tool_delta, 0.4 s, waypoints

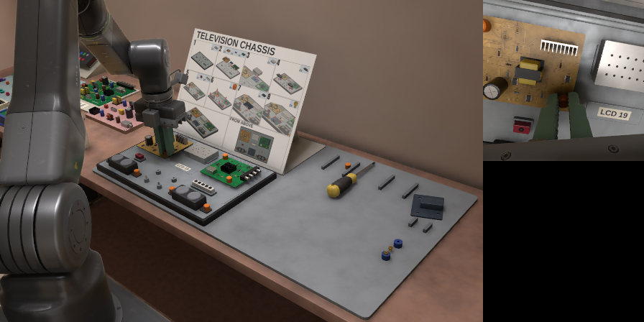R -218 607 1123, 0 100 1, 88 0 -47, 11. Base. Camera 1355, -4 50 86, 100 7 0

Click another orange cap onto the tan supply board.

R501500500501499500515 B500500500
